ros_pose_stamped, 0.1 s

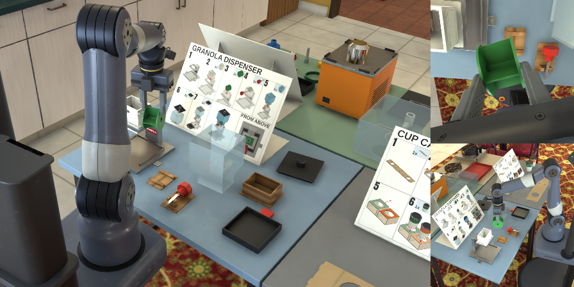R 426 133 243, 1 0 -100, 24 -97 1, 46. Base. Camera -583 -626 991, 72 39 -57, 50 -86 4
pose: {position: {x: 0.4260, y: 0.1326, z: 0.2433}, orientation: {x: 0.993, y: 0.122, z: 0.004, w: 0.003}}
gripper: {position: 0.0456}
base: {forward: 0.0000, left: 0.0000, turn_left: 0.000}

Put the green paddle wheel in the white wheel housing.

pose: {position: {x: 0.4359, y: 0.1518, z: 0.2783}, orientation: {x: 0.976, y: 0.219, z: -0.001, w: 0.001}}
gripper: {position: 0.0357}
base: {forward: 0.0001, left: 0.0002, turn_left: 0.000}
